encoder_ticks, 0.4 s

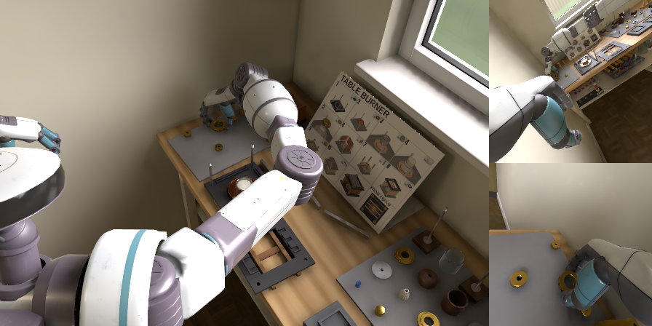R joints 98 40 -74 60 107 -64 -58, 893 -273 30, 1 0 -100, 37 93 0, 46, tips 21 24 153, 34 91 154, 8 90 154. L joints 67 47 -15 137 85 -98 5, 501 170 257, 1 0 -100, -49 87 0, 58, tips 21 -19 153, 30 -97 154, 6 -97 155. Torso joints 452. Base. Camera -247 -382 1100, 66 1 -75, 1 -100 0
3161,2508,1210,2736,3262,1318,1391,46,21,24,153,34,91,154,8,90,154,2807,2587,1878,3603,3020,933,2108,58,21,-19,153,30,-97,154,6,-97,155,452,0,0,2048

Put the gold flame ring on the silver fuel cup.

3172,2614,1195,2903,3259,1337,1476,31,23,49,147,33,77,152,8,78,150,2808,2587,1877,3604,3019,933,2109,58,22,-19,153,30,-96,155,6,-97,154,452,0,0,2048
